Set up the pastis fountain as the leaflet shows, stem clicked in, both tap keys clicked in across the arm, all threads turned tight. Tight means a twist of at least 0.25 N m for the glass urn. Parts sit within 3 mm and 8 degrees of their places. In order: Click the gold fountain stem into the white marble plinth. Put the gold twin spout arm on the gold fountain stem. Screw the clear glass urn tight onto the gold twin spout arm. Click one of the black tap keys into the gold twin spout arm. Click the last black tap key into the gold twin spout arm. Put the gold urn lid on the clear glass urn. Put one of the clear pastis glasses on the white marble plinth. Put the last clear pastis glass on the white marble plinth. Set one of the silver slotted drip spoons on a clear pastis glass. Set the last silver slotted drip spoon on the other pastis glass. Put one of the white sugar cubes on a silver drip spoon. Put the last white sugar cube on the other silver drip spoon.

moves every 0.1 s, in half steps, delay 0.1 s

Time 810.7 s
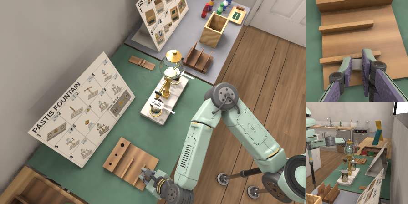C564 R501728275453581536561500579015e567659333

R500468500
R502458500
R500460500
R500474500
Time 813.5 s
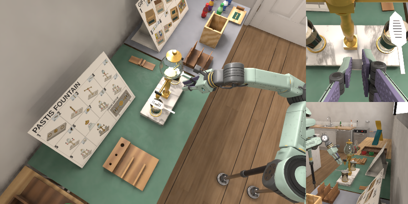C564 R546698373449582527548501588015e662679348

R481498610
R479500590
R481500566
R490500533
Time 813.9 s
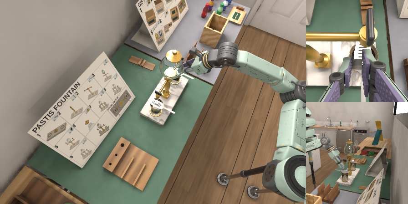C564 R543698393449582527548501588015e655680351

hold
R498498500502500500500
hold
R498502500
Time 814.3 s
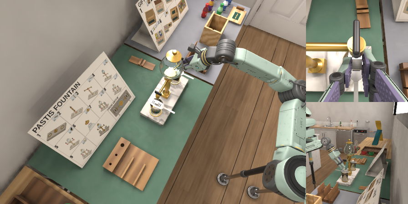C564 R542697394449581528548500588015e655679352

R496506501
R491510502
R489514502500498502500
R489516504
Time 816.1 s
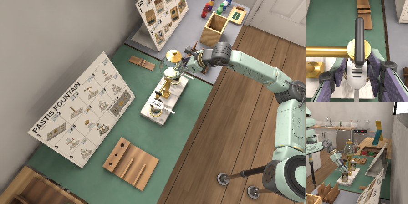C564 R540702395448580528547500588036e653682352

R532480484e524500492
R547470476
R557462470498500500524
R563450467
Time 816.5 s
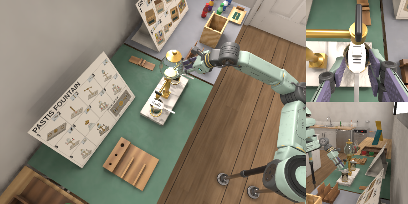C564 R549696390448580528547500588036e661681349

R566438466
R561434467
R555436468
R546444474500500498500
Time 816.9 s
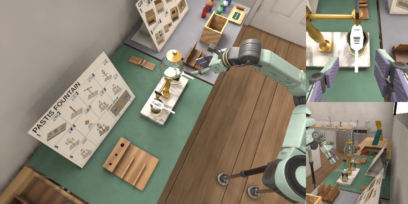C564 R561683383448580528548500588060e670676344

R532460484
R516480493
R505494497
hold
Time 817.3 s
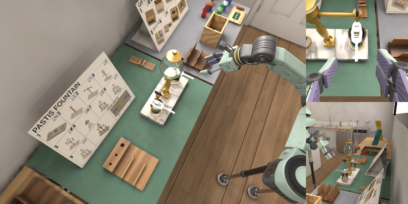C564 R566678381448581528548500588060e673674342

hold
hold
hold
hold
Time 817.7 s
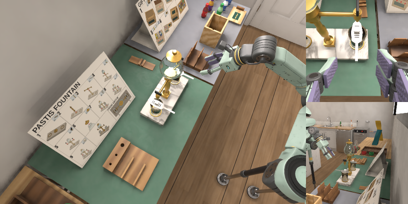C564 R566678381448581528548500588060e673674342

hold
hold
hold
hold
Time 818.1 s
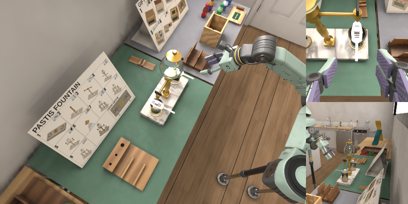C564 R566678381448581528548500588060e673674342

done
